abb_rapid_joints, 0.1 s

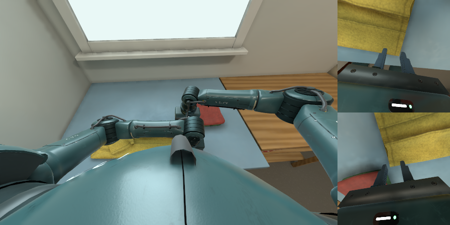R joints 75 22 -99 94 -105 76 71, 427 -49 54, -1 1 -100, -7 100 1, 36. L joints 47 6 -82 106 49 -103 94, 285 -52 53, 1 2 -100, 3 -100 -2, 37. Torso joints 444. Base. Head 5 52. Camera 104 7 565, 61 5 -79, 9 -100 0
T_ROB_R: MoveAbsJ [74.6,21.9,-99.1,93.7,-105.2,76.1,70.8], vmax, fine, tool0;
T_ROB_R: g_MoveTo 35.6;
T_ROB_L: MoveAbsJ [47.1,5.9,-82.0,105.7,48.5,-103.2,93.9], vmax, fine, tool0;
T_ROB_L: g_MoveTo 36.7;
Set_torso [444.2];
Set_base [0.0,0.0,0.0];
Set_head [5.1,51.9];

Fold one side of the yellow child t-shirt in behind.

T_ROB_R: MoveAbsJ [74.5,21.8,-99.2,93.6,-105.3,75.9,70.8], vmax, fine, tool0;
T_ROB_L: MoveAbsJ [46.8,4.6,-82.2,104.0,47.9,-102.8,95.2], vmax, fine, tool0;
Set_base [-0.2,0.1,0.0];
